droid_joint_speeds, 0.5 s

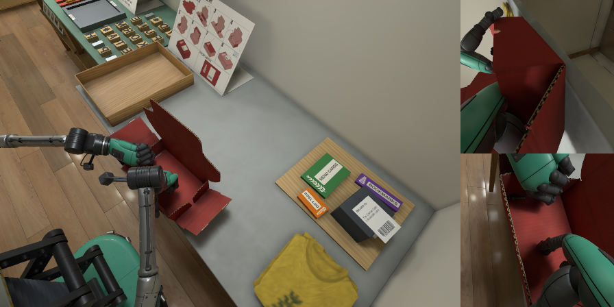R joints 51 24 -50 104 48 -94 6, 452 -40 37, -23 -25 -94, 61 71 -34, 96, tips 16 -8 123, 24 106 124, 6 105 125, -10 41 66, -22 39 60. L joints 14 47 -31 120 34 -27 -62, 523 124 42, 88 4 -47, -5 100 -1, 0, tips 17 -37 107, 19 -50 109, 6 -45 62, -10 -43 56, -22 -42 51. Torso joints 228. Base. Camera 422 -355 734, 37 37 -85, 76 -65 4

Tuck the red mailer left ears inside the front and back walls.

[0.05, 0.01, -0.02, -0.08, 0.12, 0.04, -0.35, 0.00, 0.000, 0.000, 0.000, 0.000, 0.000, 0.000, 0.000, 0.000, 0.000, 0.000, 0.000, 0.000, 0.000, 0.000, 0.000, 0.00, 0.00, 0.00, 0.00, 0.00, 0.00, 0.00, 0.99, 0.000, 0.000, 0.000, 0.000, 0.000, 0.000, 0.000, 0.000, 0.000, 0.000, 0.000, 0.000, 0.000, 0.000, 0.000, 0.000, 0.000, 0.000, 0.000]
